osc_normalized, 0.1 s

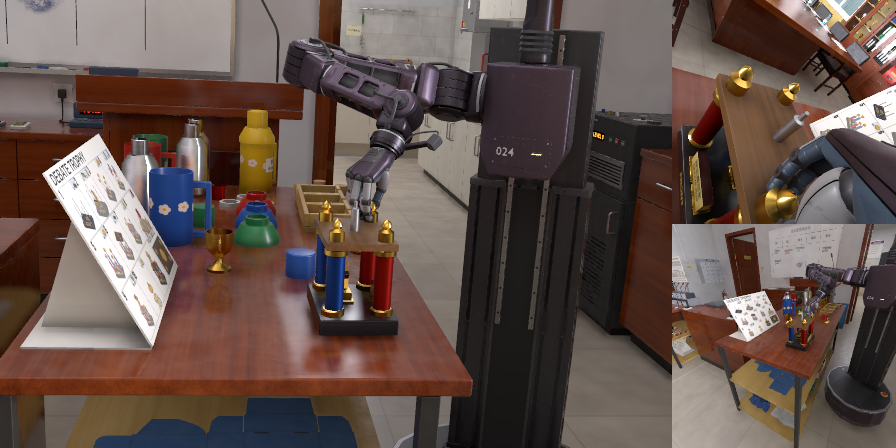R 427 -209 927, 1 0 -100, 95 -33 1, 13, tips 4 25 103, 21 51 105, 4 51 104, -8 36 47, -18 35 43. Base. Camera 1763 230 1245, -91 -34 -23, -36 93 5

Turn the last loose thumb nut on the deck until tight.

[0.000, 0.000, 0.000, 0.000, 0.000, 0.000, 1.00, -0.042, -0.057, 0.007, 0.007, 0.033, 0.007, -0.003, 0.025, 0.007, 0.000, 0.000, 0.000, 0.000, 0.000, 0.000, 0.000, 0.000, 0.000]
